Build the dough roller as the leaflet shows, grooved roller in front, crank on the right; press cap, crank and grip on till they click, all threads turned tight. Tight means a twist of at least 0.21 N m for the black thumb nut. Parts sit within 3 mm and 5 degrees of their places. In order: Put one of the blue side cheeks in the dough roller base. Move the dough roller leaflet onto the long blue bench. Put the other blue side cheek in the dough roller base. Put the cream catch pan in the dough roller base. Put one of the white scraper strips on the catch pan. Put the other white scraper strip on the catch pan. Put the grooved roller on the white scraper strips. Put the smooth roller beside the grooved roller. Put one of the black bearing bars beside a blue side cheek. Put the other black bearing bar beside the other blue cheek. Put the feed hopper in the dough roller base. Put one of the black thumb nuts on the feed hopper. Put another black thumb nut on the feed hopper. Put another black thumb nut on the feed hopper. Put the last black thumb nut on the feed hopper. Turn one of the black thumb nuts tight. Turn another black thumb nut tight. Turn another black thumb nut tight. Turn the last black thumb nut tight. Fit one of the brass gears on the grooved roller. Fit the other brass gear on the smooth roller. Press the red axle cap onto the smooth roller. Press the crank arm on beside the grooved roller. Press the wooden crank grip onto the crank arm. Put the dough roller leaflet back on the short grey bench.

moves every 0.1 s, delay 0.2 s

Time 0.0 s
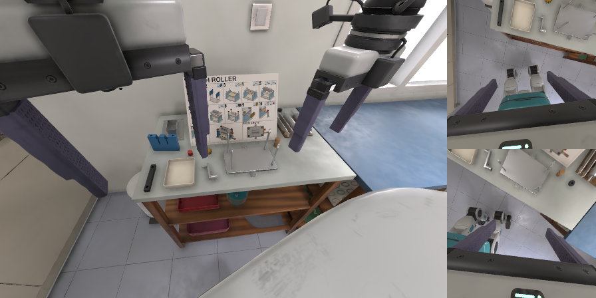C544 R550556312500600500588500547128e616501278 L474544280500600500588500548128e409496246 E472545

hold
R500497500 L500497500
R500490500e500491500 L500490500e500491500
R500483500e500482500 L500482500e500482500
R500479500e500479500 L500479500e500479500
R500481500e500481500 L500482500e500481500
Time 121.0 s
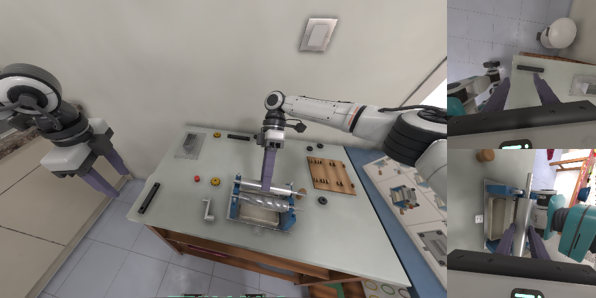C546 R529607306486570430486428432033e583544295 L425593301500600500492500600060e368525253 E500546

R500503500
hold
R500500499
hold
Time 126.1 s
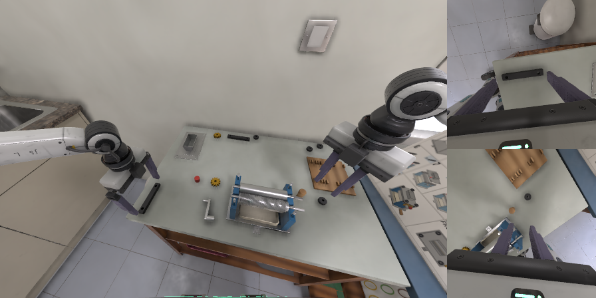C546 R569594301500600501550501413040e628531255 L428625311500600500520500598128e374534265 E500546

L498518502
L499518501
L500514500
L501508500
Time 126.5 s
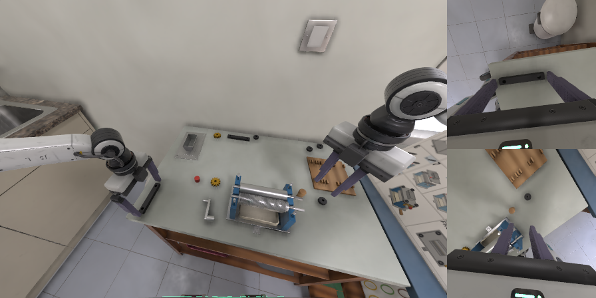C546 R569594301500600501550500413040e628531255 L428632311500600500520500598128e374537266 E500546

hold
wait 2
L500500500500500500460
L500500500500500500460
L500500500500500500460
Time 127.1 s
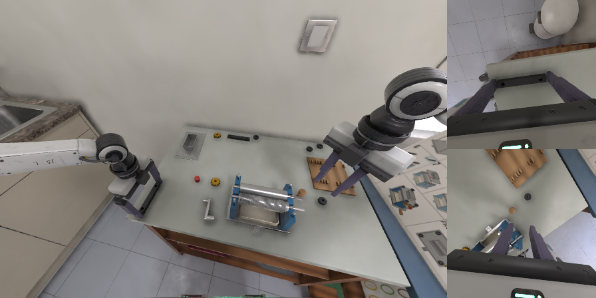C546 R569594301500600501550500413040e628531255 L428634311500600500520500598128e375538266 E500546

hold
hold
L500500500500500500490
L500500500500500500490
L500500500500500500490
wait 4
L502495500
L506488500
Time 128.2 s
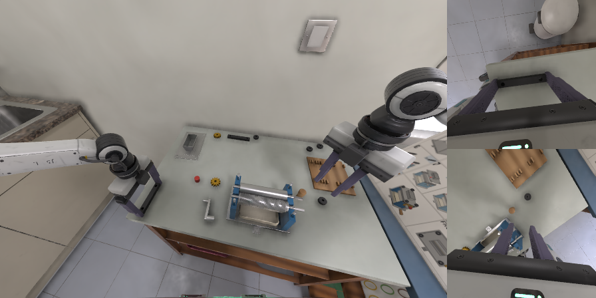C546 R569594301500600501550500413040e628531255 L428634311500600500520500598119e375538266 E500546

L518480499
L531475498
L542473497e520487523
L550474497e527487528
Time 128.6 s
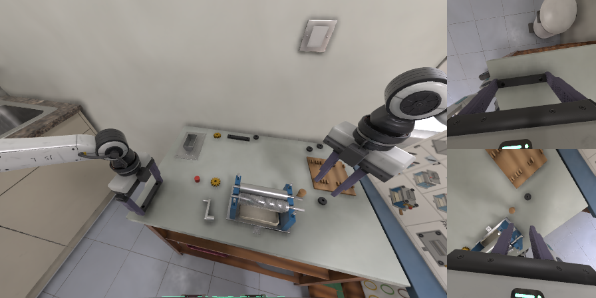C546 R569593301500600501550500413040e629531255 L434628311501600500520500598119e377535270 E500546

L553476497e533487530
L553477497
L553477497
L554478496
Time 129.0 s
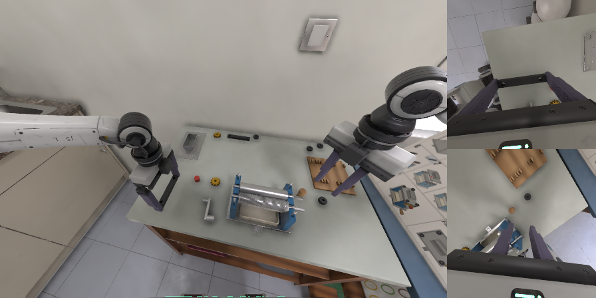C546 R569593301500600501550500413040e628531255 L456616310500600500520500598119e391529283 E500546

R500500500 L554478497500500500500
L554478497
L554479497
L553481497e548489511
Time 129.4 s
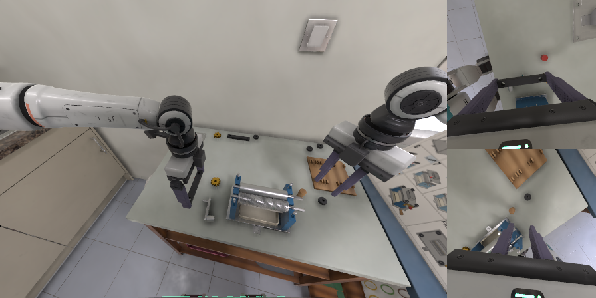C546 R569593301500600501550500413040e628531255 L480606309499600500520500598119e411525293 E500546

L548487497e544490507
L541493497e538498505
L527500498e524503503
L513504500e511502501
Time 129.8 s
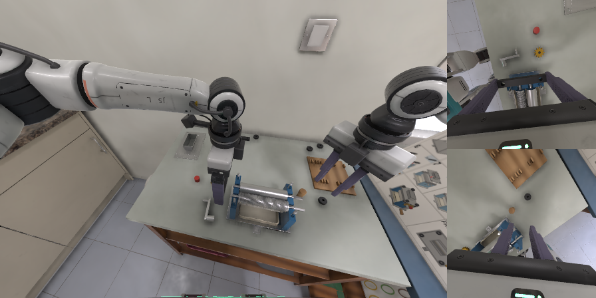C546 R569593301500600501550500413040e628531255 L502599307499600500520500598119e431522297 E500546

L504504500
hold
hold
hold
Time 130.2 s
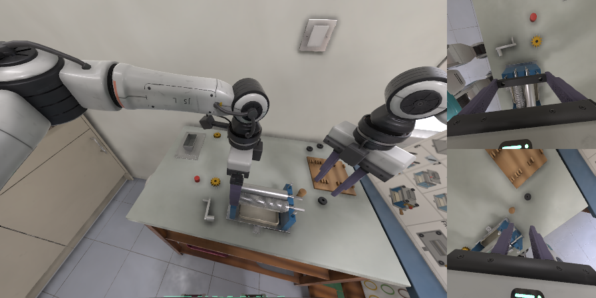C546 R569593301500600501550500413040e628531255 L508600307500600500520500598119e434522297 E500546

L499502501500499500500
L498504501
L499507501
L499508500
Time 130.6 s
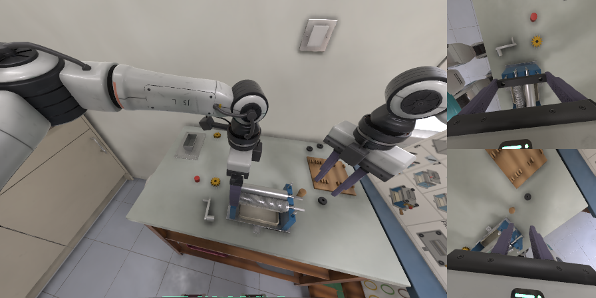C546 R569593301500600501550501413040e628531255 L507601307500600500519500598119e434523297 E500546

L500506500
L500504501
hold
L500500500
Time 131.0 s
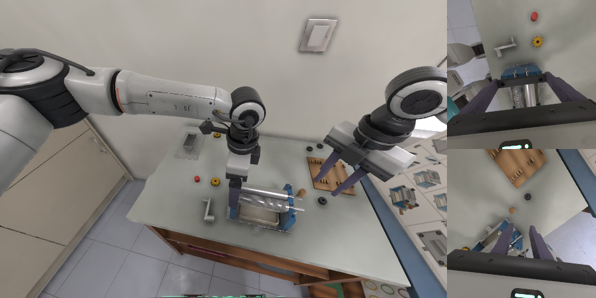C546 R569593301500600501550501413040e628531255 L507604307500600500519500598119e434524298 E500546

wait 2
L500502500
L500505500
L500507500
L500506500
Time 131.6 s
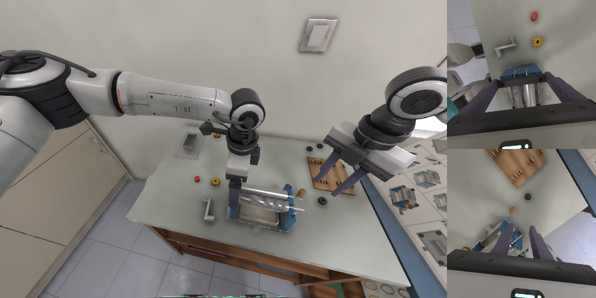C546 R569593301500600501550500413040e628531255 L507605307500600500519500598119e434525298 E500546

L500503500
L500502500
hold
hold
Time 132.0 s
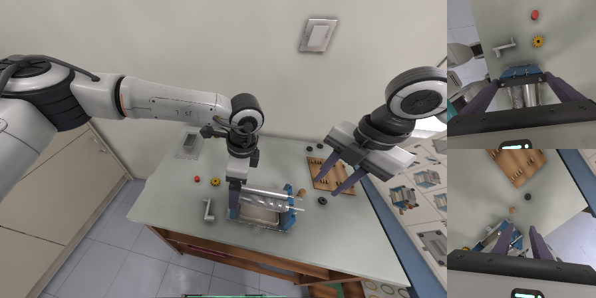C546 R569593301500600501550500413040e628531255 L507607307500600500519500598119e434526298 E500546

L500503500
L500507500
L500508500
L500507500
L500505499
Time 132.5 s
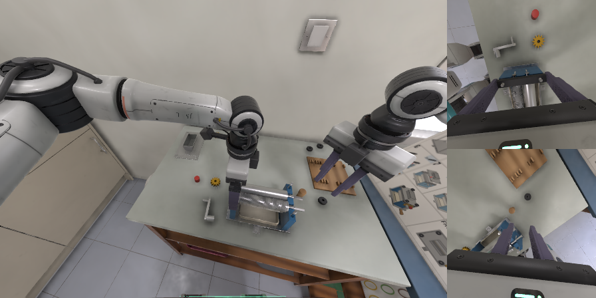C546 R569593301500600501550500413040e628531255 L507609307500600500519500598119e434527298 E500546

hold
hold
hold
L499501500500500500510
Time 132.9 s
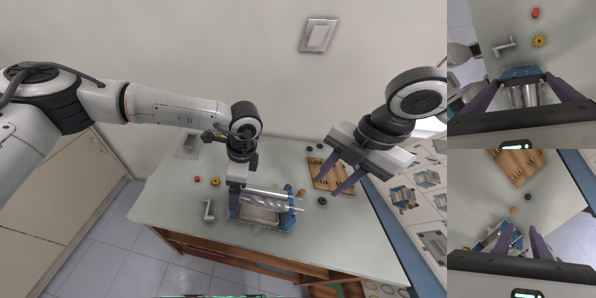C546 R569593301500600501550501413040e628531255 L507610307500600500519500598119e434528298 E500546

hold
hold
hold
hold
hold
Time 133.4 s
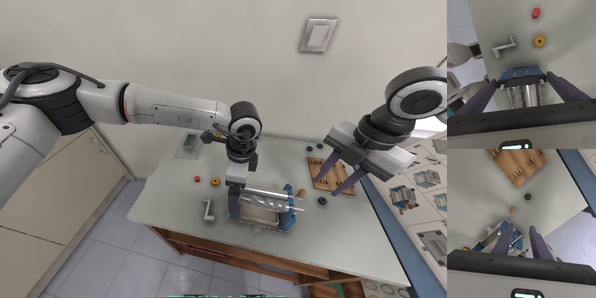C546 R569593301500600501550500413040e628531255 L507611307500600500519500598128e434528298 E500546

L501496501
L501491500
L500488500
L500487500
L500490500
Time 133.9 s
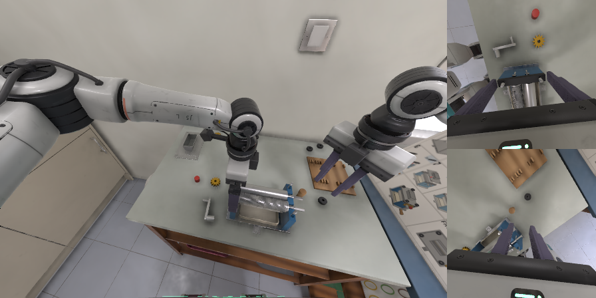C546 R569593301500600501550500413040e628531255 L507607307500600500519500598128e434526298 E500546

L500495500
L500499500
hold
hold
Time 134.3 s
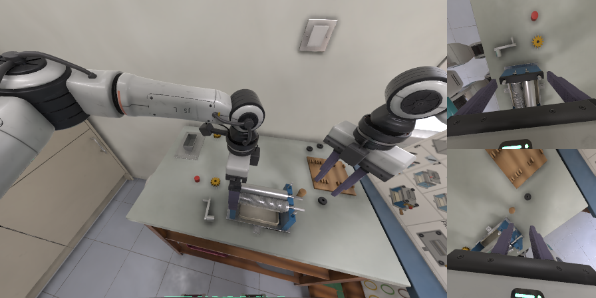C546 R569593301500600501550500413040e628531255 L507605307500600500519500598128e434525298 E500546

L498494502500498500500
L495487506500495500500
L488476514502489500500
L480467523503483500500
L473467531504479500500
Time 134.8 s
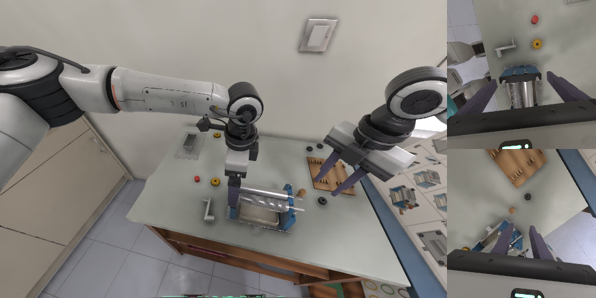C546 R569593301500600501550500413040e628531255 L504599310500600501510499599128e431522297 E500546

L467473537504476500500
L463481542504475500500
L461488545505475500500
L461497546505475499500
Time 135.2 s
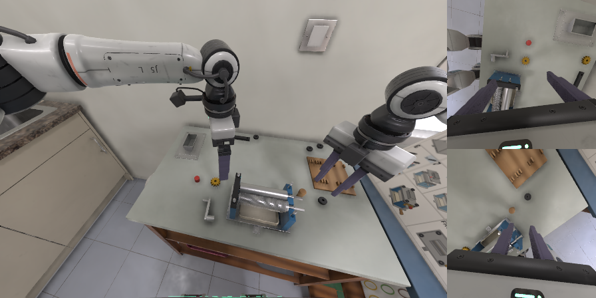C546 R569593301500600501550501413040e628531255 L490586326499600507474493596128e421516294 E500546

L460504545505475498500
L461513544506475498500e487506498
L463520542506476498500e490508499
L468526537505478498500
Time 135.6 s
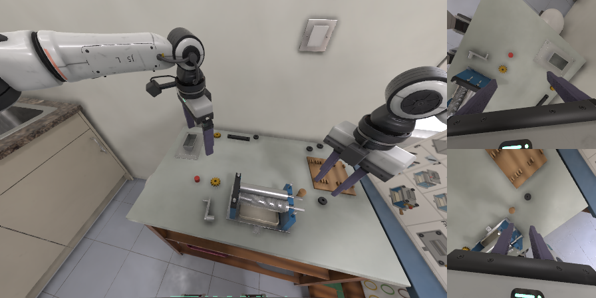C546 R569593301500600501550501413040e628531255 L472588346497599514439487578128e414517292 E500546

L474528531505480497500
L482523521504485498500
L490514511503492499500
L497506505502497500500
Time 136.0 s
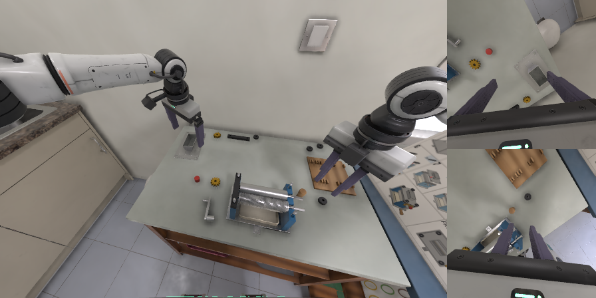C546 R569593301500600501550501413040e628531255 L460599360496598519418486556128e412523293 E500546

hold
L500500500500500500500
hold
B500500499
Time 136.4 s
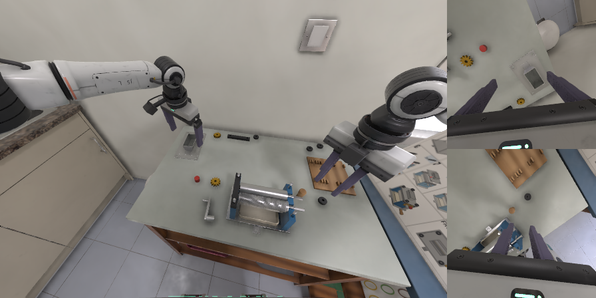C546 R569593301500600501550500413040e628531255 L459601361496598520417485553128e412524293 E500546

B500500491
B500500477
L502499500 B500500461
R501500499 B500500448
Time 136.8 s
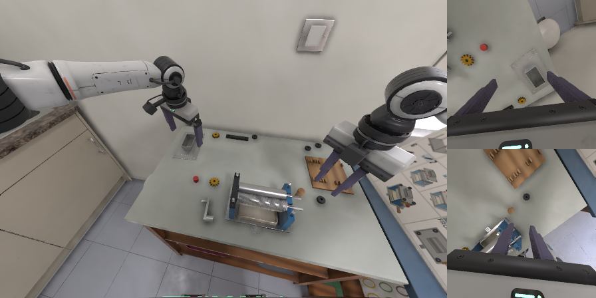C546 R569593301500600501550500413040e629531255 L459601361496598520416486553128e412524293 E500546

R501500499 L502500500 B500500439
B500500434
R501500500 B500500433
L500500500 B500500437
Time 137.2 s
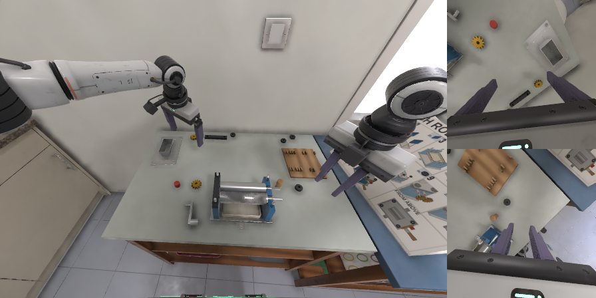C546 R569593301500600501550501413040e629531254 L460601361496598520417486553128e412524293 E500546

B500500445
B500500456
R499500500 L499500500 B500500469
B500500485
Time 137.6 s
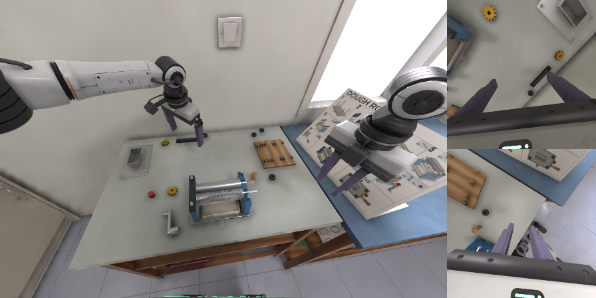C546 R570593301500600501550501413040e628531254 L460601361495598520417485553128e412524293 E500546

R498500501 L498500500
hold
hold
hold
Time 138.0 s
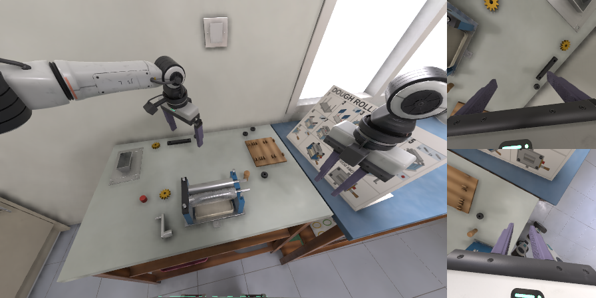C546 R569593301500600501550501413040e628531255 L460601361496598520417485553128e412524293 E500546

L498503503501497499500
L495507508502492499500
L486514518504483497500
L478520527506474495500
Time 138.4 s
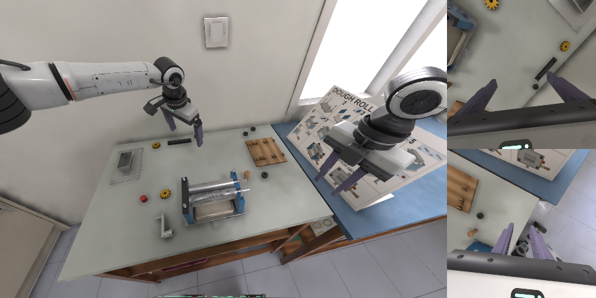C546 R569593301500600501550500413040e628531255 L458602363495598521413485548128e412525293 E500546

L471526532507469493500
L469529534508467492500
L472530531508471492500
L479528526507477493500
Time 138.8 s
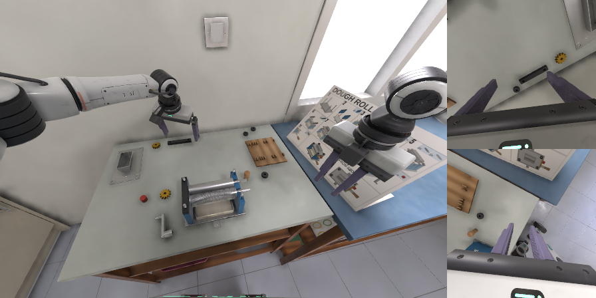C546 R569593301500600501550501413040e628531255 L447613376494596528400492504128e412533294 E500546

L487520518505486496500
L494512510502494499500
L498505504501498500500
L501502501
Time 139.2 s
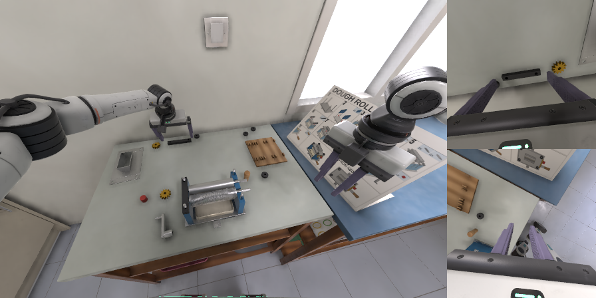C546 R569593301500600501550501413040e628531255 L440622384493594533402500480128e415540295 E500546

hold
hold
Re500504500 L500506503
L500512506
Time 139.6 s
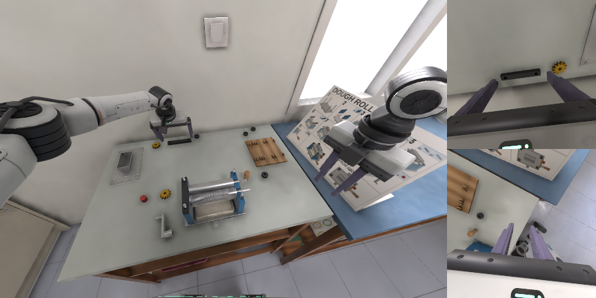C546 R569593301500600501550500413040e628531255 L440623384493594533402500479128e415541295 E500546

L500518508
L500520509
L500518506
L500511504501500499500
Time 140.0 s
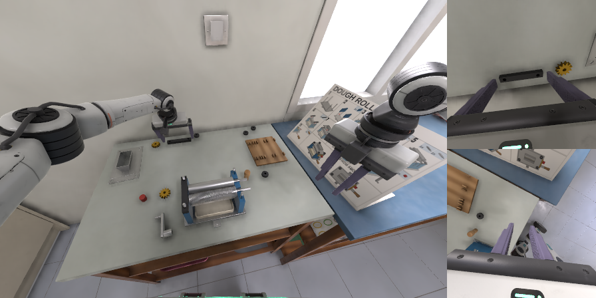C546 R569592301500600501550500413040e628530255 L440629388493594533402500479128e422546297 E500546

hold
hold
L499500501
hold
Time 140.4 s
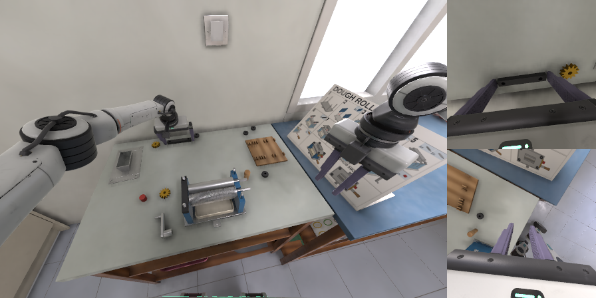C546 R569592301500600501550500413040e628530255 L440632389494594534402501479128e423548297 E500546

hold
L501500500500500500460
L501500500500500500460
L500500500500500500460
hold
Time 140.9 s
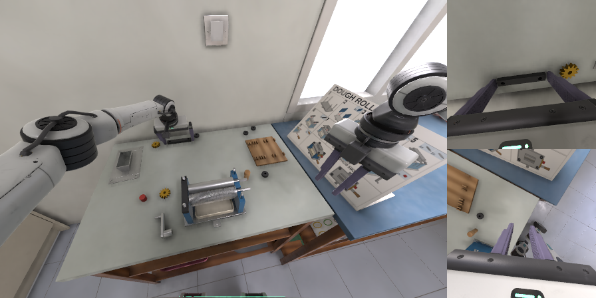C546 R569592301500600501550500413040e628530255 L440632389494594534402501479128e424548297 E500546

hold
L500500500500500500490
L500500500500500500490
L500500500500500500490
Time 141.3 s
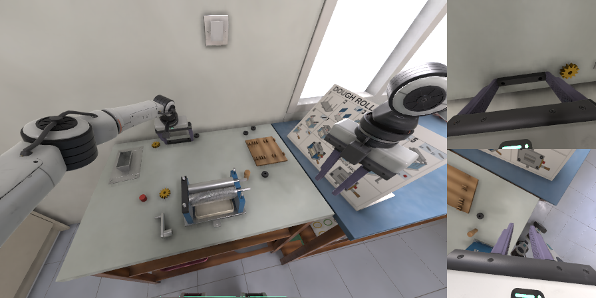C546 R569592301500600501550500413040e628530255 L440632389494594534402501479119e424548297 E500546

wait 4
L502494498500501500500
L506488494499503501500
L514481484498509501500
L524476473497515501500
L532475463496521501500
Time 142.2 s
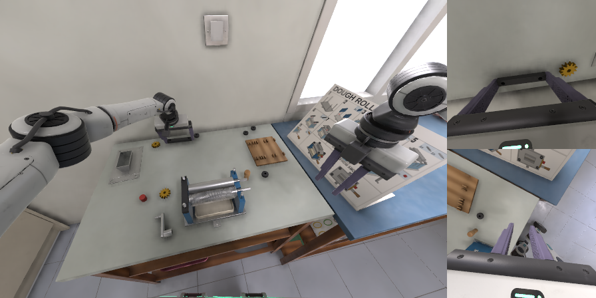C546 R569592301500600501550500413040e628530255 L443627385495594533401499486119e419544296 E500546

L538478457495525501500
L541479455495526500500
L541480455495527500500
L541481455496527500500
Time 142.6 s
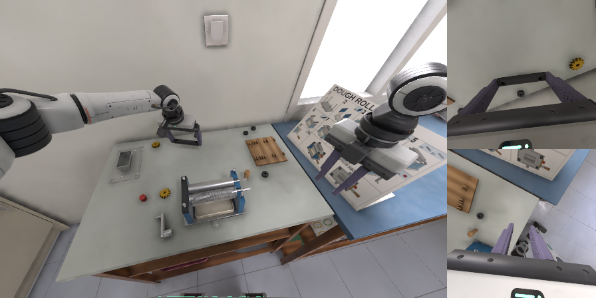C546 R569592301500600501550500413040e628530255 L459617368504596528402498521119e409535293 E500546

L542481455497527499500
L541481454498527498500
L541481454499527498500
L541481455500527498500e503490500
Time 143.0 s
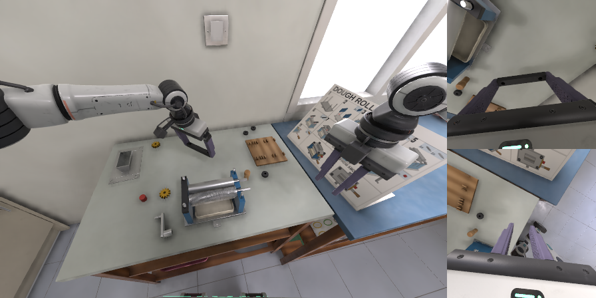C546 R569592301500600501550500413040e628530255 L477608348515597521419500559119e406530292 E500546

L542481455500527498500e508490502
L542481454500527497500e510493503
L540483455501526496500e510494503
L536489459502523496500e512498504
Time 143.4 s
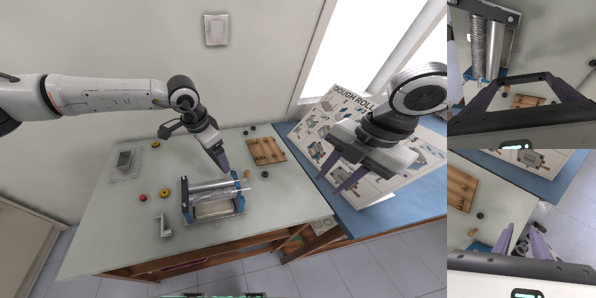C546 R569592301500600501550500413040e628530255 L496599328525596513450501587119e409526292 E500546

L531495466502519496500
L521501477501512498500
L510505489500505499500
L504504496
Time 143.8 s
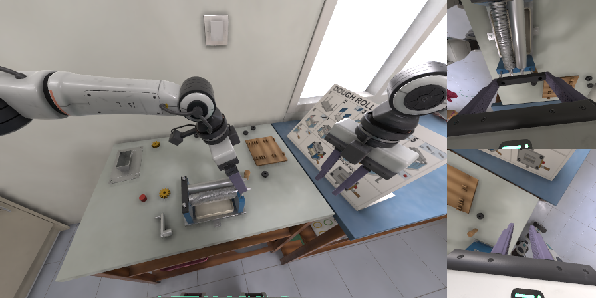C546 R569592301500600501550500413040e628530255 L509597313532594508477500597119e413525294 E500546

hold
hold
L499502500
L499505501500501499500
L499508501
